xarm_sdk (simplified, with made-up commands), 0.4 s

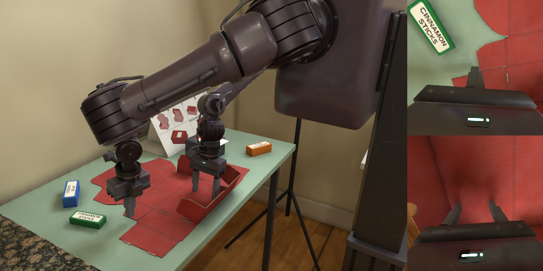R 412 -56 16, 0 13 -99, 100 2 0, 66. L 498 188 35, 7 -3 -100, -18 -98 1, 0. Base. Camera -167 759 632, 54 -75 -39, -81 -59 1
right.set_servo_cartesian([412.0, -55.9, 15.9, 179.8, -7.7, 91.0])
right.set_gripper_position(509)
left.set_servo_cartesian([497.5, 187.6, 35.4, 179.3, -4.2, -10.5])
left.set_gripper_position(0)
base.move(0.0, 0.0, 0.0)

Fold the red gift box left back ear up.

right.set_servo_cartesian([407.3, -55.9, 6.5, 180.0, -8.0, 90.9])
right.set_gripper_position(511)
left.set_servo_cartesian([514.2, 193.2, 20.6, 179.8, -3.9, 4.0])
base.move(0.1, -0.1, 0.0)
